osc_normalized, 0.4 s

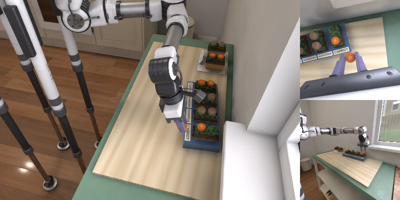R 634 -360 943, 34 -5 -94, -15 -99 0, 29. Base. Camera 547 -846 1545, -3 70 -71, 100 4 0

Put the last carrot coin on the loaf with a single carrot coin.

[0.535, 0.154, -0.082, 0.004, -0.011, 0.035, 0.50, 0.000, 0.000, 0.000]
